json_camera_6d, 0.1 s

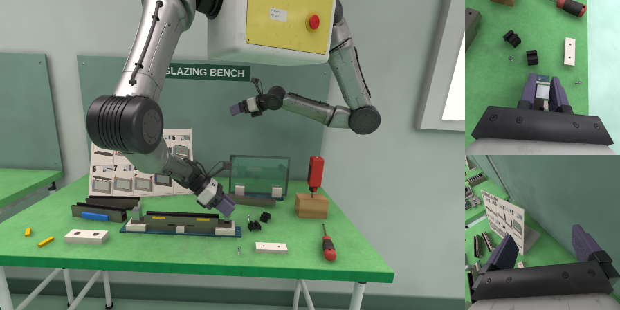R 33 -196 1060, -77 16 61, 59 -19 79, 94. L -12 167 772, 75 65 16, -2 26 -96, 24. Base. Camera 455, 4 -96 -26
{"right": {"position": [0.033, -0.196, 1.060], "rotation": [-0.241, -0.969, -0.058, 0.586, -0.193, 0.787], "gripper": 0.094}, "left": {"position": [-0.012, 0.167, 0.772], "rotation": [0.666, -0.717, -0.206, -0.015, 0.263, -0.965], "gripper": 0.024}, "base": [0.000, 0.000, 0.000]}

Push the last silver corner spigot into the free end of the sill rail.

{"right": {"position": [0.033, -0.196, 1.060], "rotation": [-0.242, -0.969, -0.058, 0.585, -0.193, 0.787], "gripper": 0.094}, "left": {"position": [-0.013, 0.167, 0.773], "rotation": [0.667, -0.715, -0.211, -0.024, 0.263, -0.965], "gripper": 0.000}, "base": [0.000, 0.000, 0.000]}
